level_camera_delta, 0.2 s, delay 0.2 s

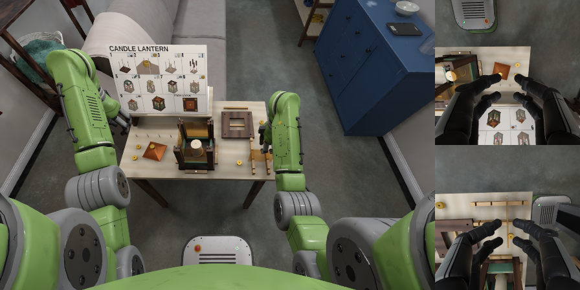R 206 701 400, 0 100 -1, -1 -1 -100, 17, tips 19 -17 146, 18 17 147, -18 17 146, -18 -16 146. L -349 557 391, 0 100 0, -100 0 5, 21, tips 18 19 147, 18 -18 146, -18 -19 147, -18 19 147. Base. Camera 1655, 0 87 50, 100 0 0

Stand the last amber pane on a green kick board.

R500542501500500500501t500500500i500500500m500500500r500499500 L500500500500500500501t500500499i500500500m500500500r500500501 B500500500
